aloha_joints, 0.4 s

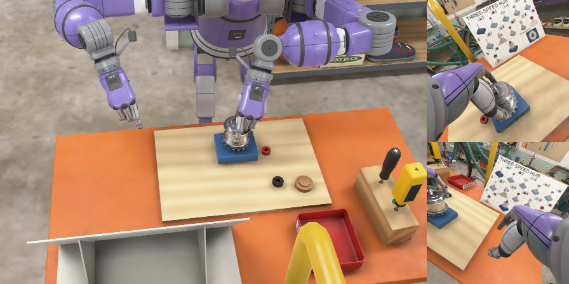R joints 142 87 -91 113 99 -67 22, 474 -322 157, -4 26 -97, 99 17 0, 34, tips 15 13 125, 15 81 126, 6 44 74, -10 40 66. L joints 136 26 -93 117 64 -71 92, 494 -60 111, -3 -23 -97, -99 16 -1, 50, tips 15 -2 124, 15 -90 125, 6 -45 63, -10 -43 56. Torso joints 329. Camera 1424 -242 1119, -66 8 -75, 10 99 2
[2.365, 0.458, -1.627, 2.034, 1.119, -1.240, 1.607, 0.52, 0.015, -0.002, 0.124, 0.015, -0.090, 0.125, 0.006, -0.045, 0.063, -0.010, -0.043, 0.056, 2.475, 1.524, -1.583, 1.976, 1.734, -1.165, 0.388, 0.35, 0.015, 0.013, 0.125, 0.015, 0.081, 0.126, 0.006, 0.044, 0.074, -0.010, 0.040, 0.066, 0.329]

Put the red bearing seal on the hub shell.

[2.366, 0.463, -1.627, 2.039, 1.120, -1.240, 1.606, 0.60, 0.015, 0.002, 0.124, 0.015, -0.096, 0.125, 0.006, -0.044, 0.073, -0.010, -0.041, 0.065, 2.476, 1.524, -1.583, 1.977, 1.734, -1.165, 0.388, 0.36, 0.015, 0.014, 0.125, 0.015, 0.081, 0.126, 0.006, 0.044, 0.075, -0.010, 0.040, 0.066, 0.329]
